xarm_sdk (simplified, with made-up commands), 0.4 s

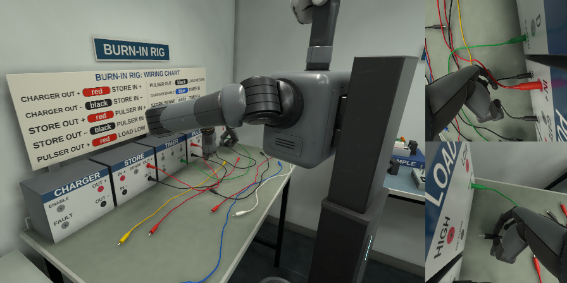R 611 -205 34, 28 43 -86, -11 -87 -48, 0, tips 17 34 108, 25 56 109, 6 45 63, -14 43 56. L 551 -39 71, 47 -64 -61, 49 -39 78, 12, tips 17 -27 108, 26 -66 109, 6 -44 75, -13 -40 67. Base. Camera -243 677 495, 69 -64 -33, -68 -73 0
right.set_servo_cartesian([611.1, -205.3, 34.0, -150.8, -11.2, -13.5])
right.set_gripper_position(0)
right.move_thumb(16.6, 34.1, 107.6)
right.move_index(24.7, 55.5, 108.9)
right.move_middle(5.6, 44.9, 63.2)
right.move_ring(-13.6, 43.0, 56.0)
left.set_servo_cartesian([550.6, -39.0, 70.6, 127.9, 7.2, 42.3])
left.set_gripper_position(107)
left.move_thumb(16.8, -26.6, 107.6)
left.move_index(25.7, -66.5, 108.9)
left.move_middle(5.6, -43.8, 74.7)
left.move_ring(-13.1, -40.2, 66.6)
base.move(0.0, 0.0, 0.0)

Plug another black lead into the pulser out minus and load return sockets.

right.set_servo_cartesian([641.6, -196.9, 30.8, -150.7, -12.6, -13.2])
right.move_thumb(19.4, 40.8, 105.0)
right.move_index(23.7, 48.4, 104.5)
right.move_middle(5.6, 44.9, 63.1)
right.move_ring(-13.5, 43.0, 55.9)
left.set_servo_cartesian([550.7, -38.8, 70.5, 127.9, 7.2, 42.3])
left.set_gripper_position(113)
left.move_thumb(16.6, -26.4, 107.4)
left.move_index(25.7, -67.1, 108.8)
left.move_middle(5.6, -43.8, 74.8)
left.move_ring(-13.2, -40.2, 66.7)
